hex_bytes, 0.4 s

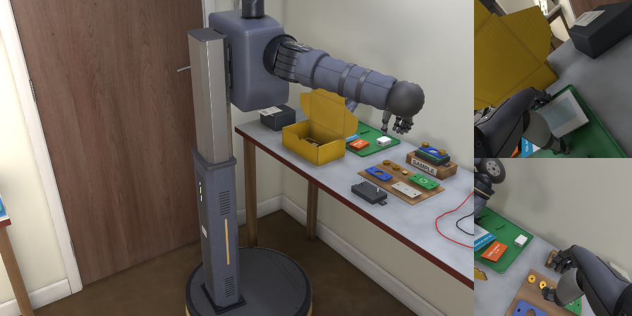R 512 750 1533, -8 99 12, 85 0 53, 40, tips 15 19 124, 21 74 125, 4 74 125, -12 75 122, -27 77 109. L 391 889 1841, -2 100 3, 85 0 52, 89, tips 15 5 125, 21 -99 125, 4 -99 125, -12 -99 122, -28 -98 106. Base. Camera 911, -2 48 88, 100 4 0

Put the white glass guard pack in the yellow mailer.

80080080080080080096E8008008008008008008008008008008008008008008008037FF80780080080028F7FF7CF8018018428017FF83F80380082980080284281D800800800
